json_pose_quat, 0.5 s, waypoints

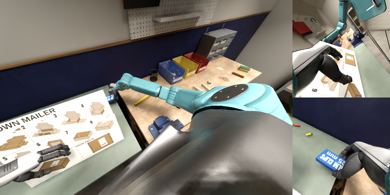R 584 -194 60, 9 36 -93, 98 -18 2, 50, tips 15 13 124, 21 79 126, 4 77 125. L 356 151 139, 0 -34 -94, -2 94 -34, 72, tips 15 -3 124, 21 -90 125, 4 -91 125. Base. Head -43 49. Camera 82 -53 576, 48 -45 -75, -68 -73 0
{"right": {"position": [0.584, -0.194, 0.060], "rotation": [0.113, -0.753, -0.630, -0.153], "gripper": 0.050, "thumb": [0.015, 0.013, 0.124], "index": [0.021, 0.079, 0.126], "middle": [0.004, 0.077, 0.125]}, "left": {"position": [0.356, 0.151, 0.139], "rotation": [0.004, 0.010, -0.985, 0.174], "gripper": 0.072, "thumb": [0.015, -0.003, 0.124], "index": [0.021, -0.090, 0.125], "middle": [0.004, -0.091, 0.125]}, "base": [0.000, 0.000, 0.000], "head": [-0.752, 0.851]}

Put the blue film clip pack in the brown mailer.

{"right": {"position": [0.524, -0.278, 0.115], "rotation": [0.119, -0.731, -0.655, -0.149], "gripper": 0.035, "thumb": [0.016, 0.033, 0.121], "index": [0.020, 0.064, 0.123], "middle": [0.004, 0.071, 0.124]}, "left": {"position": [0.356, 0.152, 0.139], "rotation": [0.003, 0.010, -0.985, 0.173], "gripper": 0.073}}
